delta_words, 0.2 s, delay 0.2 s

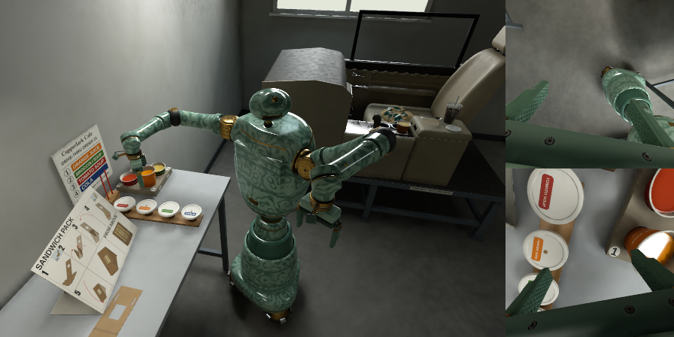R -550 904 1182, 1 100 1, -37 -1 93, 110. L 199 701 639, 0 100 0, -73 0 68, 110. Base. Camera 1072, 0 58 81, 100 -1 0

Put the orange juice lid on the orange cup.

R right 36 down 29 near 83 tipnear 1 cw 15 L right 0 B500500500
